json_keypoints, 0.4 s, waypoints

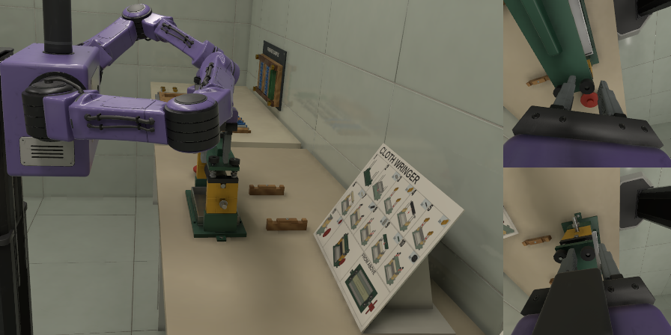R 415 -64 208, 0 0 -100, -100 1 0, 43. L 414 185 208, 0 0 -100, -88 47 0, 43. Base. Camera 235 -1285 605, 21 92 -32, 98 -19 8
{"right": {"points": [414.8, -63.5, 327.8, 446.4, -64.4, 207.8, 383.3, -63.7, 207.8]}, "left": {"points": [414.3, 184.9, 328.0, 386.2, 199.8, 208.1, 441.5, 170.2, 207.8]}, "base": [0.0, 0.0, 0.000]}

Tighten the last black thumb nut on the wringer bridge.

{"right": {"points": [414.2, -63.4, 327.3, 426.1, -77.0, 207.3, 401.7, -50.3, 207.3]}, "left": {"points": [413.7, 184.7, 327.7, 409.1, 201.9, 207.7, 418.2, 167.4, 207.7]}, "base": [-0.2, 0.0, 0.000]}
